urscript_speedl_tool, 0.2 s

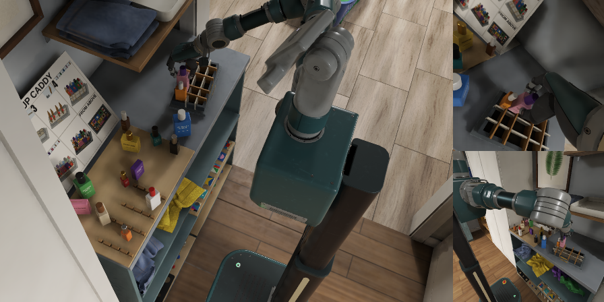R -73 1196 1066, -2 100 -1, -98 -2 21, 33, tips 15 22 124, 24 70 125, 6 70 125, -10 43 56, -22 42 51. Base. Camera 1321, 5 84 54, 100 -6 0

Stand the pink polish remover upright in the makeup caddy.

speedl(in_tool([-0.003, -0.002, 0.022, 0.00, 0.00, 0.00]), a=5)
rq_move(207)
set_thumb([0.000, 0.000, 0.000])
set_index([0.000, 0.000, 0.000])
set_middle([0.000, 0.000, 0.000])
set_ring([0.000, 0.000, 0.000])
set_little([0.000, 0.000, 0.000])
set_base([0.000, 0.000, 0.00])
